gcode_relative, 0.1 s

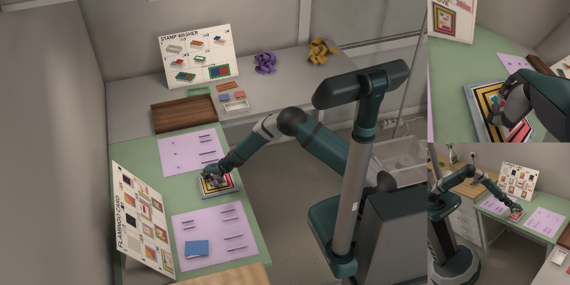R 517 467 13, -6 11 -99, 82 57 1, 16, tips 17 25 106, 17 69 107, 6 43 74. Base. Camera -705 620 1360, 74 -11 -67, -22 -97 -9

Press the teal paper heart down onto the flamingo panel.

G91 G1 X0.5 Y-1.6 Z4.0 A0.0 B0.0 C-0.2 S15.7
